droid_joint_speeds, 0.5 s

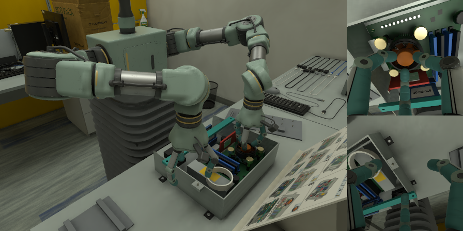R joints 109 35 -110 91 -104 98 -10, 538 -199 159, 0 0 -100, -84 -54 0, 87, tips 0 -52 147, 44 25 147, -45 26 147. L joints 106 19 -119 86 -96 80 -37, 549 97 88, 1 0 -100, 27 -96 0, 32, tips 0 24 145, 21 -13 146, -20 -12 145. Torso joints 315. Base. Camera 833 -525 587, -62 59 -51, 70 72 -2

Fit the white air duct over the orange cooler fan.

[-0.11, -0.42, -0.03, -0.41, 0.11, -0.11, -1.47, 0.38, 0.000, 0.000, 0.000, 0.000, 0.000, 0.000, 0.000, 0.000, 0.000, 0.27, 0.41, -0.05, 0.37, 0.00, 0.11, -0.13, 0.73, 0.000, 0.009, 0.002, 0.006, -0.002, 0.002, -0.009, -0.004, 0.003, 0.000, 0.000, 0.000, 0.000]
